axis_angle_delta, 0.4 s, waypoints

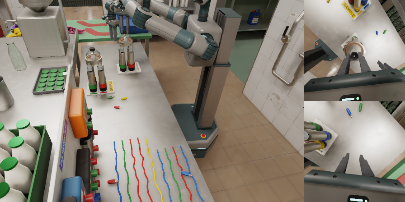R 683 -348 177, 0 0 -100, 62 -78 0, 41. L 577 -141 321, 0 0 -100, 91 -41 0, 31. Base. Camera 531 1359 888, -9 -77 -64, -100 9 4

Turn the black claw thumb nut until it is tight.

right position: 0.0 0.0 0.0; rotation: -0.52 -0.85 -0.09 0.1
left position: 0.0 0.0 0.0; rotation: 0.00 0.00 -1.00 63.6; gripper: 2.5
base: 0.0 0.0 0.0
